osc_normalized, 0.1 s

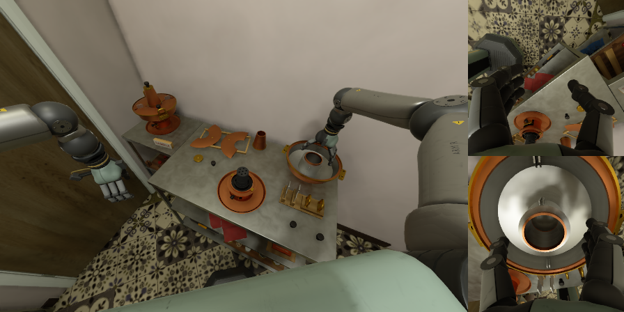R 589 -525 137, 0 0 -100, -73 -69 0, 126, tips 0 -74 145, 23 71 147, 0 72 146, -23 72 147. L 503 339 210, 0 0 -100, 99 16 0, 74, tips 0 47 145, 23 -44 146, 0 -45 147, -23 -45 147. Base. Head -10 48. Camera 133 -14 730, 65 -11 -75, -17 -99 0

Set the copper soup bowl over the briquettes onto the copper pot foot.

[-0.001, 0.005, -0.025, 0.000, 0.000, 0.000, -1.00, 0.000, 0.000, 0.000, 0.000, 0.000, 0.000, 0.000, 0.000, 0.000, 0.000, 0.000, 0.000, 0.000, 0.000, 0.000, 0.000, 0.000, 0.000, -0.18, 0.000, 0.000, 0.000, 0.000, 0.000, 0.000, 0.000, 0.000, 0.000, 0.000, 0.000, 0.000, 0.000, 0.000, 0.000, 0.000, 0.000]
